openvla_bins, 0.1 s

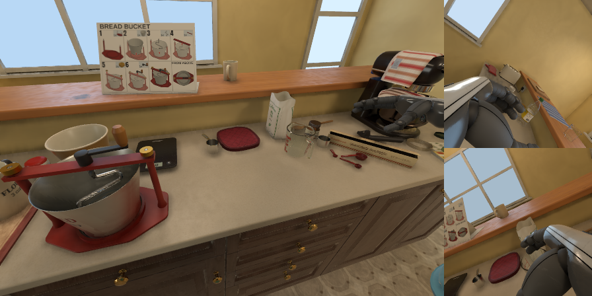R 382 -81 455, -93 26 27, 8 -57 82, 96, tips 15 -18 119, 21 112 120, 4 113 122. L -590 7 120, -44 -38 81, 89 -26 37, 50, tips 15 -14 124, 24 -79 125, 6 -79 125. Base. Head -27 35. Camera 454, 0 -82 -57

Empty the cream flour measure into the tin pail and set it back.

128 128 128 128 128 128 255 128 128 128 128 128 128 128 128 128 128 128 128 128 128 128 133 128 128 128 128 128 128 128 128 128 135 142 122 128 128
